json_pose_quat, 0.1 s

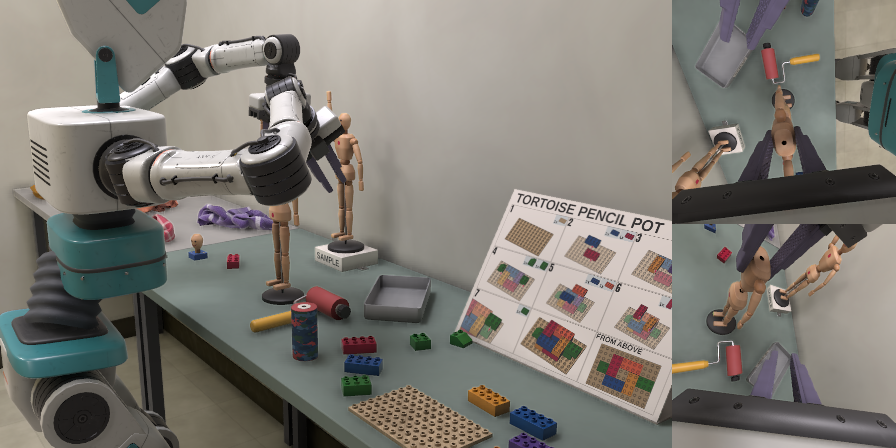R 468 -184 294, 60 37 -71, 80 -24 55, 23. L 423 -23 302, 0 12 -99, -100 -5 -1, 37. Base. Camera -297 -1454 576, 50 83 -24, 85 -52 -1
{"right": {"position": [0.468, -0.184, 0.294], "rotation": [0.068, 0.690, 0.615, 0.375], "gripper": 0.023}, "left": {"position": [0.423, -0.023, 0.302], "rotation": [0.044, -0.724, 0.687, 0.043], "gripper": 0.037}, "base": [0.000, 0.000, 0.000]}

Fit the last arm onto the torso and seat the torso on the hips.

{"left": {"position": [0.422, -0.023, 0.298], "rotation": [0.044, -0.725, 0.686, 0.043], "gripper": 0.000}}
